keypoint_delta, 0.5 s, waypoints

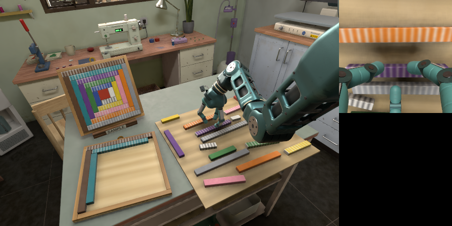R 157 531 629, 0 100 0, 100 0 -8, 40, tips 0 -28 152, 24 14 152, -24 14 152. Base. Camera 583, -4 60 80, 100 7 0

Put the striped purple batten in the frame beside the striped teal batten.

R500530500504500500495500501t500500500i500500500m500500500 B500500500
